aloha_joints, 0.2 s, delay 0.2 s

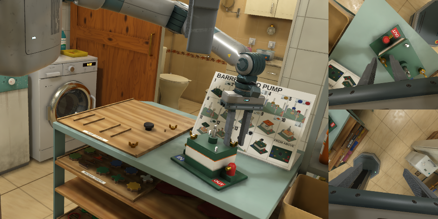R joints 125 58 -98 126 -62 97 -112, 436 -290 496, 0 0 -100, 0 -100 0, 128. L joints 78 41 -98 88 -99 74 -25, 643 275 122, -1 0 -100, -96 -28 1, 40. Torso joints 904. Camera 411 -687 530, -1 95 -32, 99 5 11
[1.362, 0.721, -1.716, 1.543, -1.722, 1.285, -0.431, 0.31, 2.185, 1.019, -1.712, 2.200, -1.088, 1.691, -1.953, 1.00, 0.904]

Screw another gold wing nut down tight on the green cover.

[1.452, 0.819, -1.677, 1.731, -1.688, 1.392, -0.200, 0.28, 2.185, 1.019, -1.712, 2.201, -1.087, 1.691, -1.952, 1.00, 0.904]
